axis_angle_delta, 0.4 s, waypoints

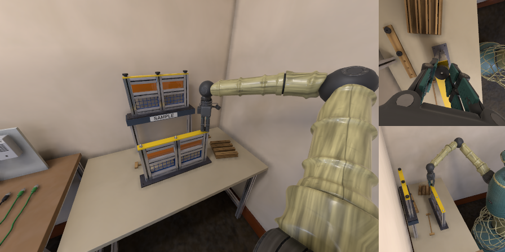R 653 -474 283, -2 0 -100, -79 61 2, 28. Base. Head -31 30. Camera 128 -48 679, 74 -44 -50, -51 -86 0

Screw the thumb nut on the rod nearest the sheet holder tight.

position: 0.0 0.1 0.0; rotation: 0.00 0.00 -1.00 48.5; gripper: 2.0
base: 0.0 0.0 0.0
